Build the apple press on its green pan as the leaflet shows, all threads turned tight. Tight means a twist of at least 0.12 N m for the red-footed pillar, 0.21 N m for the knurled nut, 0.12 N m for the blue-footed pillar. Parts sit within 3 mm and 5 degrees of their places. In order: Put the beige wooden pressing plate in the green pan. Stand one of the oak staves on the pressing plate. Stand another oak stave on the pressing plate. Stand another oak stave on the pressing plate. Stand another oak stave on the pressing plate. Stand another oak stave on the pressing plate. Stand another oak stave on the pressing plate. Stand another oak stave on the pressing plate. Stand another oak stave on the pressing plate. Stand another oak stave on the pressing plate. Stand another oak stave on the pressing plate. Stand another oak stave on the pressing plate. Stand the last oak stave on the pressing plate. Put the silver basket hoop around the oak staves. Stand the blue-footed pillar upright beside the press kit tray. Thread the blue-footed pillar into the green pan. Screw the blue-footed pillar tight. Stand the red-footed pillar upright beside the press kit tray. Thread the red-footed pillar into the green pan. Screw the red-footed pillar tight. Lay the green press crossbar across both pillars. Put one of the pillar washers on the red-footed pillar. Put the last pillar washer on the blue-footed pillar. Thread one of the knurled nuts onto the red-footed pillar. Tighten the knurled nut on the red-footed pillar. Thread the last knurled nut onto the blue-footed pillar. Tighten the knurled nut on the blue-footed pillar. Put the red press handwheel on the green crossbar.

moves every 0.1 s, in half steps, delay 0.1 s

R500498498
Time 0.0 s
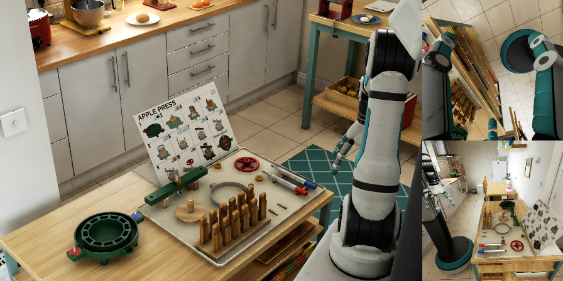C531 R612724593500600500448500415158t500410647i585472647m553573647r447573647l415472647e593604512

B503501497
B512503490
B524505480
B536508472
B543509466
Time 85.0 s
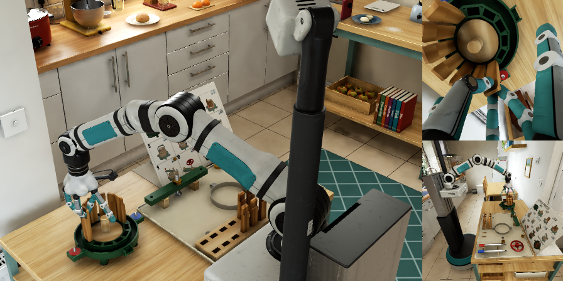C531 R405763586501600500432501426006t500489646i596469642m507510646r494509647l411471645e485655541

R502524500
R502526500
R504518500
R504508498
hold
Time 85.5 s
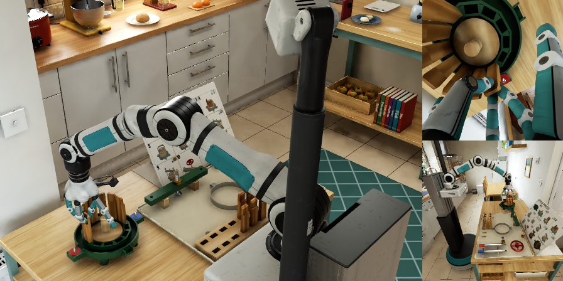C531 R405769587501600500432501426006t500489646i596469642m507509646r494509647l411471645e483658542

Rm495491494
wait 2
Rt500507496m497495497r503494496
R504500500t500501500m500500501r500500501
Rt500499500m500501500r500501500
hold
Rt500499499m500500499r500500499
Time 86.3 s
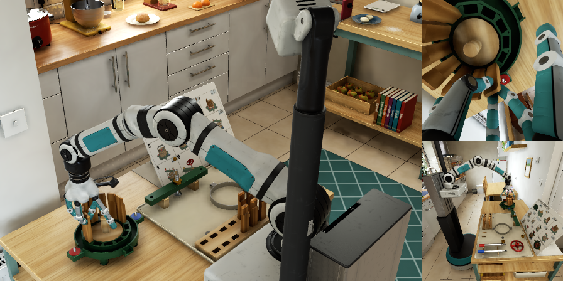C531 R405769586501600500432501426010t500487647i596469642m507511647r493510647l411471645e483659542

Rt500499499i501500499m501501499r499501499l498499499
Rt500495500i502499499m503504500r497504500l497499499
Rt500494500i509497493m503504500r496505500l487496493
Ri510497493l484495491
Rt500498500i506498495l485495490
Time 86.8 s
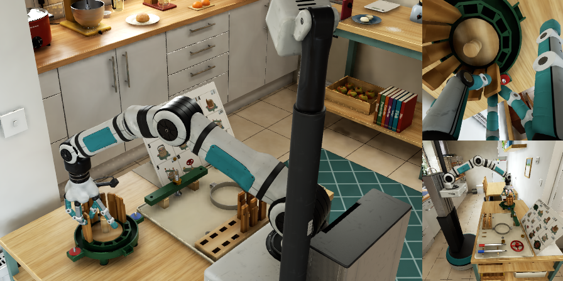C531 R405769586500600500432501426019t500482647i601467639m510514646r490514647l403469641e483659542

R502488500i505498496l489496492
R504470500i508497493l496498496
R522446504500504502500l496499497
R551422509500512500500l496499496
R583416514498524500500i502499498
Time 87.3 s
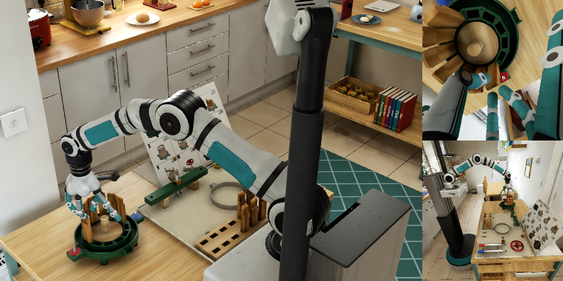C531 R407762587500600500431500428022t500481647i611464631m511515646r489515647l389464631e486654541

R611428518498534500500l498499498
R628448524500538500500i501500499l496499496
R636462525500542498500l496499496
R640474525498544498500l498499498
R642482525498546498500i502499498l497499497
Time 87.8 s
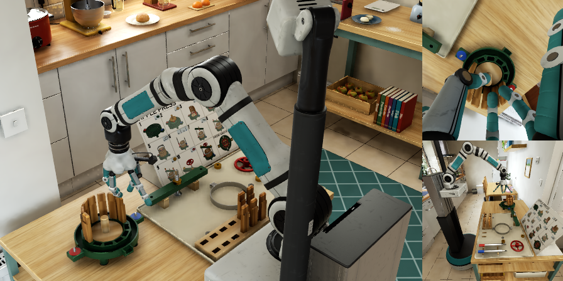C531 R438746593499600500411500455022t500481647i611464631m511515646r489515647l389464631e505631539

R642488525500548498500l498499498
R642494525500550498500
R642500525500552498500i501500499
R642506525500554498500
R640514525500554498500
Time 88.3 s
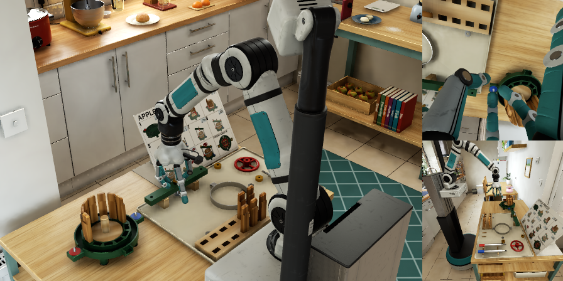C531 R476745599500600500400500500022t500481647i613463629m511515646r489515647l387463629e524619537

R640520525500556500500
R638528525500556500500
R635538522500556498500
R627554522500554498500
R617574521500550498500
